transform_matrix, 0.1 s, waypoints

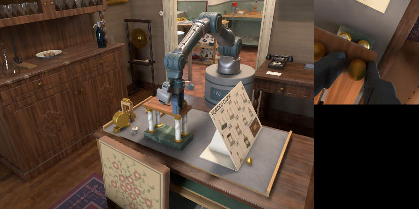R 746 4 234, -1 0 -100, 99 11 0, 35. Base. Camera 1615 543 796, -71 -54 -45, -58 82 -6
matrix: -0.114 0.993 -0.005 0.746 0.993 0.114 0.003 0.004 0.003 -0.005 -1.000 0.234; gripper: 0.035
base: 0.000 0.000 0.000

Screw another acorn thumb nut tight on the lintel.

matrix: -0.863 0.505 -0.005 0.739 0.505 0.863 0.000 0.016 0.005 -0.002 -1.000 0.235
base: 0.000 -0.001 0.000
